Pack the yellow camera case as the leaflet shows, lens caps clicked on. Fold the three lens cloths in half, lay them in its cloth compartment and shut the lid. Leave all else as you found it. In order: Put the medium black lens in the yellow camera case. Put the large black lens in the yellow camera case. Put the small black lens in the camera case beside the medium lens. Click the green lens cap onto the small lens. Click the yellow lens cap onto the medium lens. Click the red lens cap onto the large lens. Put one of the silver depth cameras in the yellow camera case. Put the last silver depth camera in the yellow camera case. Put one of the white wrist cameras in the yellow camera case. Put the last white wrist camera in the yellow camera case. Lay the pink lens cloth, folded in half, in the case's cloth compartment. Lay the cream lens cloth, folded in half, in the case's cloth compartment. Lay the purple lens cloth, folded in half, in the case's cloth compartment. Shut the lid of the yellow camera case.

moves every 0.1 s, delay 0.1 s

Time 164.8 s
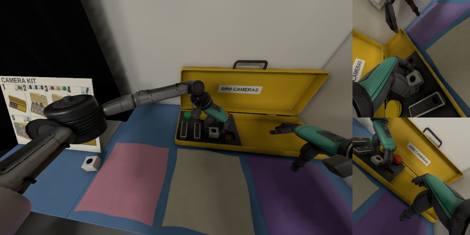C543 R583584300497598520497479598096t515488623i521606624m504606625r487607622l472604602e591595202 L538599333502600503402501518036t516482625i524430625m506431625r490457556l478458551e441545299 E508530

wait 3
Lt500487498i499505499m500507498
Lt501500500i500501500m500501500
Lt500501500i500499500m500499500
Lt500501500i500498500m500498500
Lt500501500i500497500m500498500
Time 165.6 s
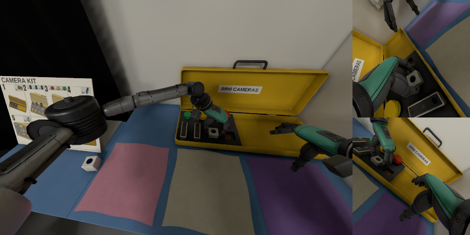C543 R583584300497598520497479598096t515488623i521606624m504606625r487607622l472604602e591595202 L538600333502600503402501518040t517484625i524429625m507429625r490457556l478458551e441546299 E508530

Lt500502500i500497500m500497500
Lt499504500i500494500m500493500r500502503l501502502
Lt499502500r500501503l500501502
Lt499500500r500502507l500501504
Lr500500504l500501503
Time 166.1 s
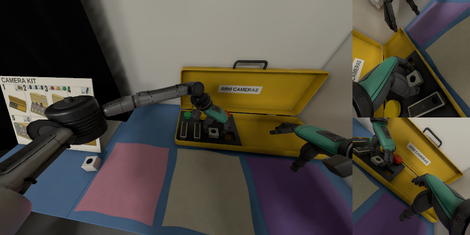C543 R583584300497598520497479598096t515488623i521606624m504606625r487607622l472604602e591595202 L538600333502600503402501518049t516487625i524423625m507423625r490458558l478459552e441546299 E508530

Lt499498500r500501503l501503504
Lr500500502l501502503
Lr500500502l501501504
Lr500500502
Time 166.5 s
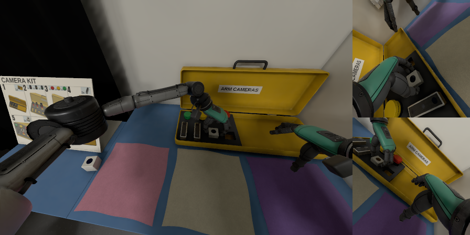C543 R583584300497598520497479598096t515488623i521606624m504606625r487607622l472604602e591595202 L538600333502600503402501518049t515485625i524422625m507421625r490459563l478461557e441546299 E508530

Lr500500502
L500496499
L500490499r500501501e500492501
L499485499
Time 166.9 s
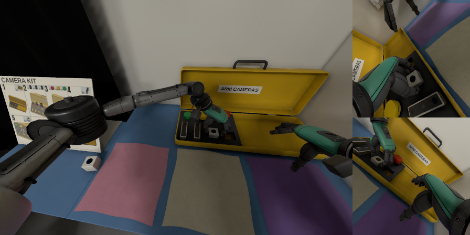C543 R583584300497598520497479598096t515488623i521606624m504606625r487607622l472604602e591595202 L538599332502600503402501518049t515485625i524422625m507421625r490459565l479461559e441546299 E508530

L496483499
L492485496t500505500i500495500m500495500
L487485494t500506500i500493500m500493500
L482485491
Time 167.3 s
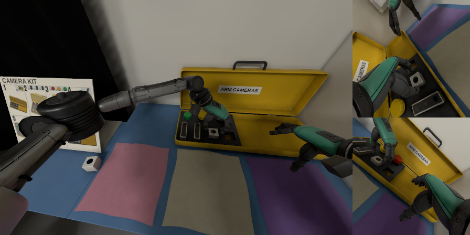C543 R583585300497598520497479598096t515488623i521606624m504606625r487607622l472604602e591595202 L536593332502600503402502518050t515486625i524421625m507421625r490460566l479461559e439543300 E508530

L479485489
L476487488
L473489488e473492495
L469491487499499501500
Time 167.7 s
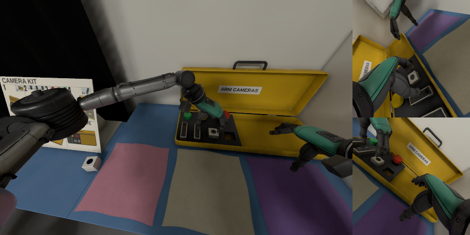C543 R583584300497598520497479598096t515488623i521606624m504606625r487607622l472604602e591595202 L528587327502600503402502518061t515491625i524415625m507415625r490460566l479461559e429540298 E508530

L464494486499498501500
L459497486499497500500
L455499485499496500500
L454500485499495501500
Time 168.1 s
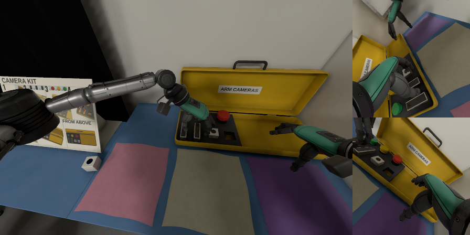C543 R583584300497598520497479598096t515488623i521606624m504606625r487607622l472604602e591595202 L513585322502600503401501516061t515491625i524415625m507415625r490460566l479461559e413539293 E508530

L453500485499495501500e459496472
L453500485499496501500e460495469
L453500485499496500500e463496466
L453501484498496500500e466497463
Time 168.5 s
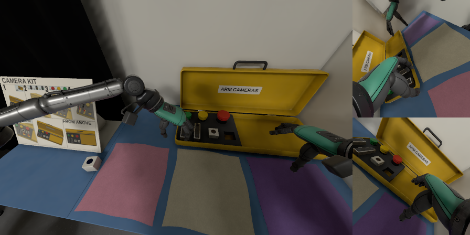C543 R583584300497598521497479598096t515488623i521606624m504606625r487607622l472604602e591595202 L494584315501600503400501509061t515491625i524415625m507415625r490460566l479461559e396537281 E508530

L453500485498496501500
L453500484499496501500
L453501484499496501500
L453500485499496500500
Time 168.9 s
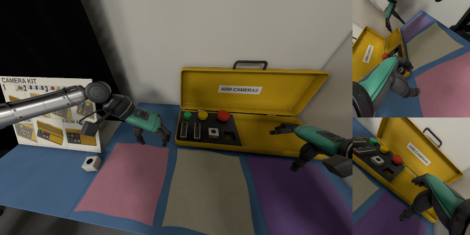C543 R583584300497598520497479598096t515488623i521606624m504606625r487607622l472604602e591595202 L472585307501600502400501502061t515491625i524415625m507415625r490460566l479461559e379535259 E508530

L453500485498496500500
L453500486498496500500
L454501487499496501500
L456501489499497501500
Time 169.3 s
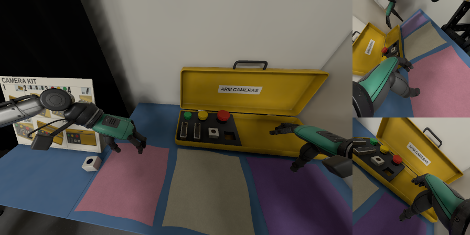C543 R583584300497598520497479598096t515488623i521606624m504606625r487607622l472604602e591595202 L452585301501600501400501496061t515491625i524415625m507415625r490460566l479461559e373532238 E508530

L458502493499498500500
L459502496e499499474
L460503498
L462503500
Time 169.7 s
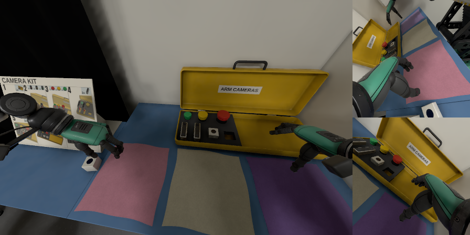C543 R583584300497598521497479598096t515488623i521606624m504606625r487607622l472604602e591595202 L437586298501600500400501493061t515491625i524415625m507415625r490460566l479461559e372530228 E508530

L465505501
L470506502
L476507503
L482508504
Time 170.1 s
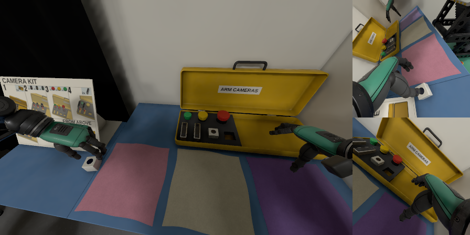C543 R583585300497598520497479598096t515488623i521606624m504606625r487607622l472604602e591595202 L421588298501600500400501493061t515491625i524415625m507415625r490460566l479461559e372530222 E508530

L488509504
L492510503
L494511502
L497511502
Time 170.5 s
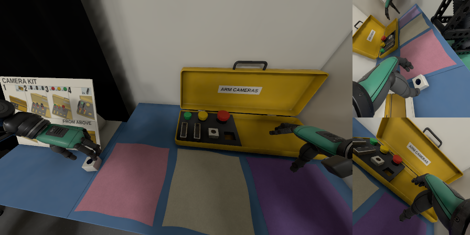C543 R583584300497598520497479598096t515488623i521606624m504606625r487607622l472604602e591595202 L416591299500600500400500493061t515491625i524415625m507415625r490460566l479461559e372530223 E508530

L499511501
L500509500
hold
hold
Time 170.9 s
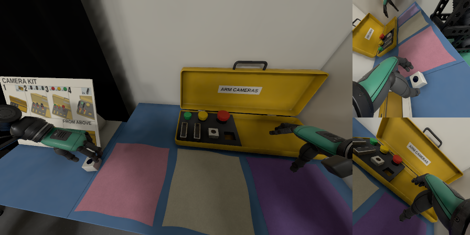C543 R583584300497598520497479598096t515488623i521606624m504606625r487607622l472604602e591595202 L415596300500600500400500493061t515491625i524415625m507415625r490460566l479461559e372530224 E508530

hold
hold
L500502500500501500500
L501506500
L501508500500501500500
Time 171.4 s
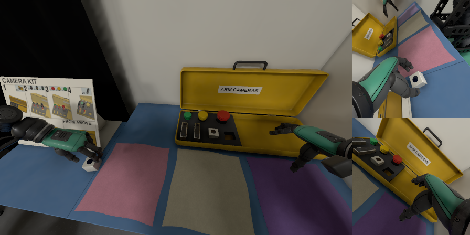C543 R583584300497598521497479598096t515488623i521606624m504606625r487607622l472604602e591595202 L415596300500600500400500494061t515491625i524415625m507415625r490460566l479461559e372530224 E508530

L500508500
L500508500
L500507499
L500505499
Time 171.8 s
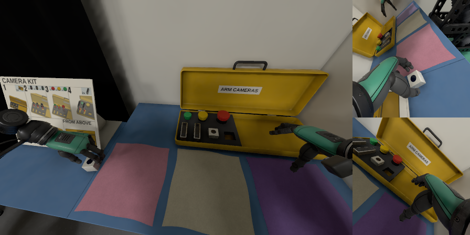C543 R583584300497598520497479598096t515488623i521606624m504606625r487607622l472604602e591595202 L415600300500600500400500494061t515491625i524415625m507415625r490460566l479461559e372530225 E508530

hold
hold
Lt500498500i500503500m500503500
L500499500t500496500i500505500m500505500
Li500505500
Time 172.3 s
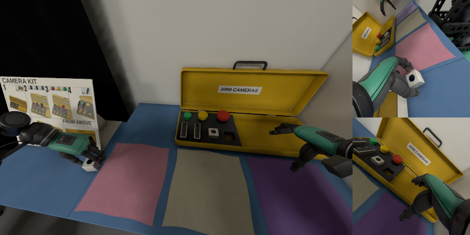C543 R583584300497598520497479598096t515488623i521606624m504606625r487607622l472604602e591595202 L415601300500600500400500494061t515491625i524415625m507415625r490460566l479461559e372530226 E508530

Li500505500m500505500
Lt500497500i500505500m500505500
Lt500497500i500505500m500505500
Lt500496500i500505500m500505500
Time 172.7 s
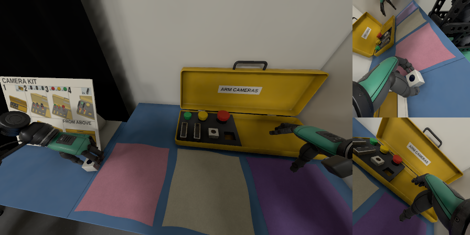C543 R583584300497598520497479598096t515488623i521606624m504606625r487607622l472604602e591595202 L415601300500600500400500494050t515487625i524422625m507421625r490460566l479461559e372530226 E508530

Lt500496500i500505500m500505500
Lt500496500i500505500m500505500
Lt500495500i500505500m500505500
Lt500498500i500501500m500501500
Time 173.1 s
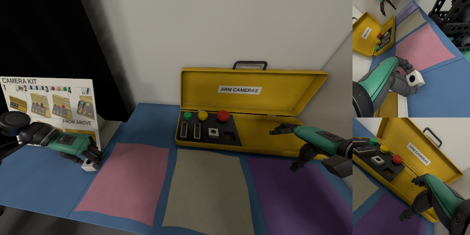C543 R583584300497598520497479598096t515488623i521606624m504606625r487607622l472604602e591595202 L415601300500600500400500494041t515483625i524427625m507427625r490460566l479461559e372530226 E508530

Lt501490498i499504499m500504498r500500499l500499499
Lt501481496i499508498m499508497r500500497l500500498
Lt502475494i498511497m499511496l501500497
Lt502477494r500500497l501499497
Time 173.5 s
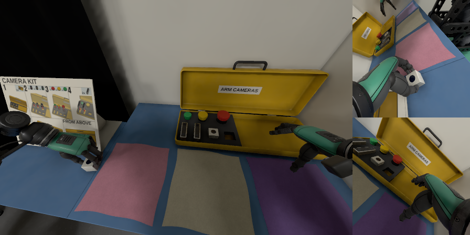C543 R583584300497598520497479598096t515488623i521606624m504606625r487607622l472604602e591595202 L415601300500600500400500494037t515480624i524428625m506428625r490460564l479461558e372530225 E508530

Lt502476494i499513497m500512496r500500497l501499497
Lr500500497
Lr500500497l500500498
hold
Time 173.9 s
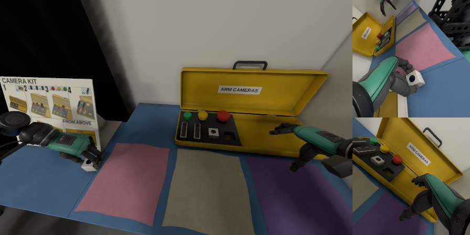C543 R583584300497598520497479598096t515488623i521606624m504606625r487607622l472604602e591595202 L415601300500600500400500494036t515480624i524429625m507429625r490460561l479460555e372530226 E508530

L500498500r500499497l500500498
L500491500
L501484500
L503481499r500499498l500499499
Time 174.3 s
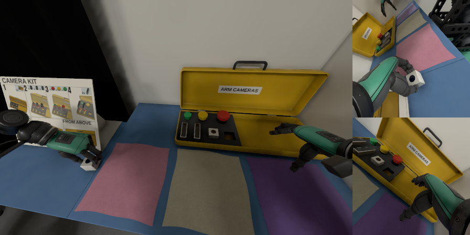C543 R583584300497598520497479598096t515488623i521606624m504606625r487607622l472604602e591595202 L415599300500600500400500494036t515480624i524429625m507429625r490459558l479460553e372530225 E508530

L508480499
L515482497
L523484497r499498499l500499499
L529486496
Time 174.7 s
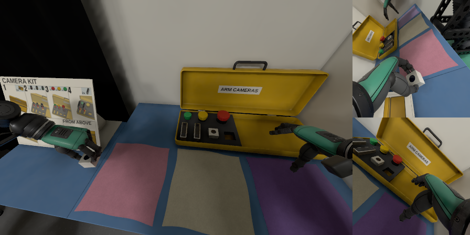C543 R583584300497598520497479598096t515488623i521606624m504606625r487607622l472604602e591595202 L421591299500600500400500494036t515480624i524429625m507429625r490458556l478459552e372530224 E508530

L533486495
L536488496
L537490498
L540492503500501500500
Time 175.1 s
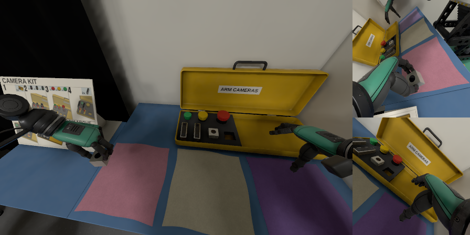C543 R583584300497598520497479598096t515488623i521606624m504606625r487607622l472604602e591595202 L434586298500600500400500494036t515480624i524429625m507429625r490457556l478458551e372530226 E508530

L543494507500502500500
L546497510500503500500
L547498511500503500500
L547499512501502500500
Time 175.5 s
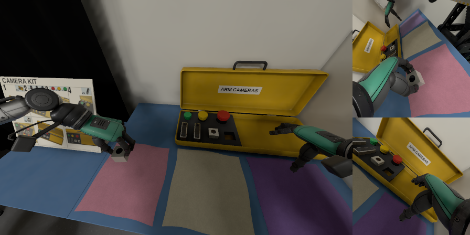C543 R583584300497598520497479598096t515488623i521606624m504606625r487607622l472604602e591595202 L453584301499600500400499498036t515480624i524429625m507429625r490457556l478458551e373532240 E508530

L547499512501502499500
L547498512501503499500e520505546
L547498512500503500500e524502546
L547498513501502500500
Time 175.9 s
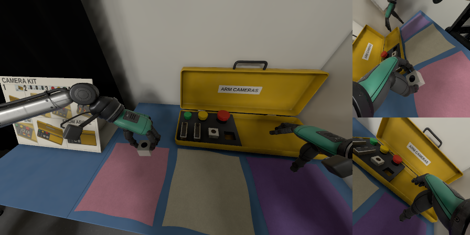C543 R583584300497598520497480598096t515488623i521606624m504606625r487607622l472604602e591595202 L475583307500600500400500502036t515480624i524429625m507429625r490457556l478458551e382536265 E508530

L547499512501502500500
L546499511501502500500
L547499512500503500500
L547499512500503499500e537500533
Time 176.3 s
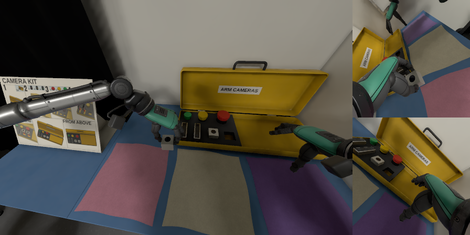C543 R583585300497598520497479598096t515488623i521606624m504606625r487607622l472604602e591595202 L492583312499600500400499505036t515480624i524429625m507429625r490457556l478458551e392537278 E508530

L547499512501503499500e539498530
L546498513e540499526
L546498512501502500500e543500523
L546498512501503500500e544500520
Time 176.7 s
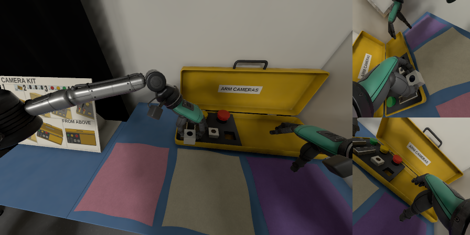C543 R583584300497598520497479598096t515488623i521606624m504606625r487607622l472604602e591595202 L512583317500600500400500509036t515480624i524429625m507429625r490457556l478458551e409537291 E508530

L545500512e543500516
L542501513500501499500e541501512
L540502513e540501509
L539503512501501499500e540502507
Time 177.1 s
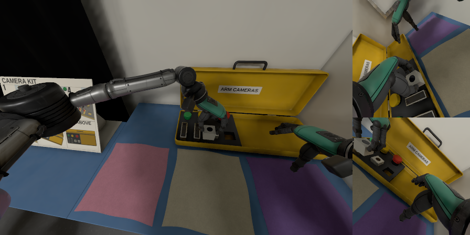C543 R583584300497598520497479598096t515488623i521606624m504606625r487607622l472604602e591595202 L530583322500600499401500512036t515480624i524429625m507429625r490457556l478458551e428537298 E508530

L537503512e538503504
L534504512501500498500e536503502
L531505511
L526506509
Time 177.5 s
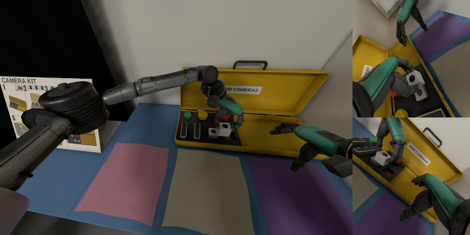C543 R583584300497598520497479598096t515488623i521606624m504606625r487607622l472604602e591595202 L546585327501600500401501513036t515480624i524429625m507429625r490457556l478458551e444538300 E508530

L520507507
L514508505
L510508503
L506508502
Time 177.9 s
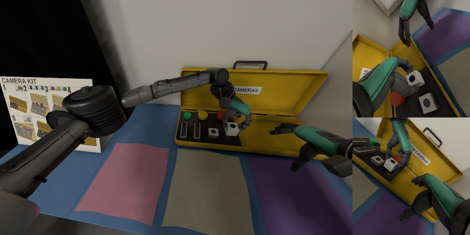C543 R583584300497598520497479598096t515488623i521606624m504606625r487607622l472604602e591595202 L554588330501600500401501512036t515480624i524429625m507429625r490457556l478458551e455540300 E508530

L503508501
L502507500
L501506500
hold
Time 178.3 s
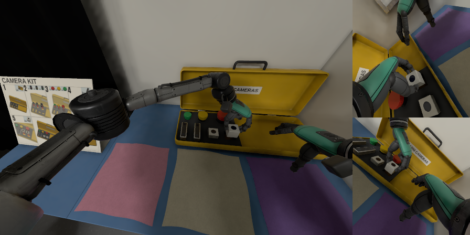C543 R583584300497598520497479598096t515488623i521606624m504606625r487607622l472604602e591595202 L556592330501600500401501512036t515480624i524429625m507429625r490457556l478458551e457542299 E508530

L499501500
hold
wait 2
L500499500500501500500
L500500500
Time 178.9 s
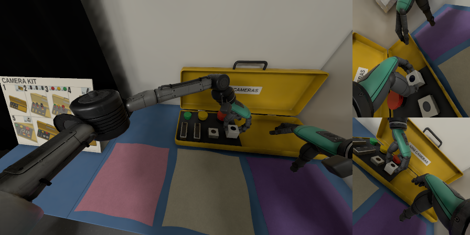C543 R583584300497598520497479598096t515488623i521606624m504606625r487607622l472604602e591595202 L556592330501600500401501512036t515480624i524429625m507429625r490457556l478458551e457542299 E508530

L499502499499501500500
L498503499
L499503500
L500503500
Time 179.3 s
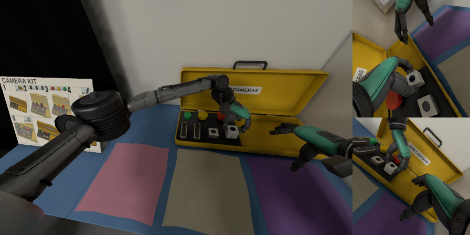C543 R583584300497598520497479598096t515488623i521606624m504606625r487607622l472604602e591595202 L555593330501600499401501514036t515480624i524429625m507429625r490457556l478458551e457543299 E508530

L500504499
L500505499
L500505500
L500506500
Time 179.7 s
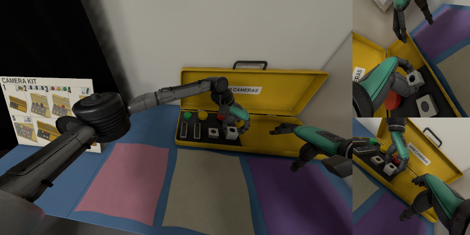C543 R583584300497598520497479598096t515488623i521606624m504606625r487607622l472604602e591595202 L555595330501600499401501514036t515480624i524429625m507429625r490457556l478458551e457544299 E508530

L500507500
L500508500
L500508500
L499506500
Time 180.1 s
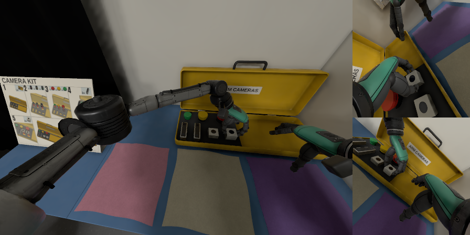C543 R583584300497598520497479598096t515488623i521606624m504606625r487607622l472604602e591595202 L555598330501600499401501514036t515480624i524429625m507429625r490457556l478458551e458546298 E508530

hold
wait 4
L500499499
hold
hold
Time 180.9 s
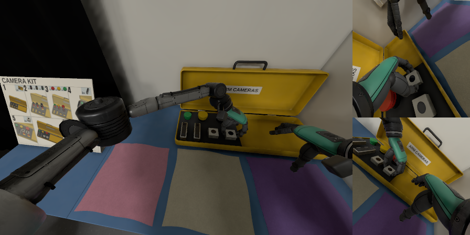C543 R583584300497598520497479598096t515488623i521606624m504606625r487607622l472604602e591595202 L555600330501600499401501514036t515480624i524429625m507429625r490457556l478458551e458546298 E508530

hold
Lt501488498i499506499m499506499
Lt499500500i500501500m500501500
Lt500501500i500499500m500499500
Lt500501500i500498500m500498500
Lt500501500i500497500m500498500
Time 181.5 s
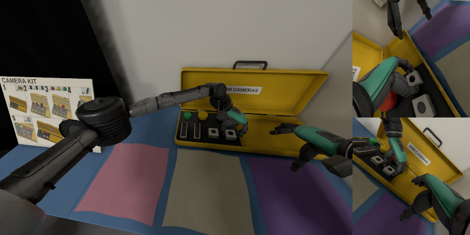C543 R583584300497598520497479598096t515488623i521606624m504606625r487607622l472604602e591595202 L555600330501600500401501514040t515483625i524428625m507428625r490457556l478458551e458546298 E508530

Lt500502500i500497500m500497500
hold
Lr500501502l500501501
L500496500t501500500r500502504l501502503e501494501
L500489500t500499500r501503505l501502505e500491502
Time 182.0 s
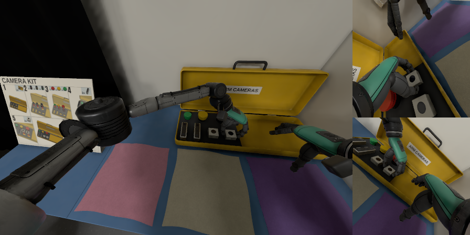C543 R583584300497598520497479598096t515488623i521606624m504606625r487607622l472604602e591595202 L555600330501600500401501514045t515484625i524424625m507424625r490457556l478459551e458546298 E508530

L500483500i499499500r500501506l501501503
L499482499m500499500l500500502
L500482500r500500504l500500502
L500482500r500500502
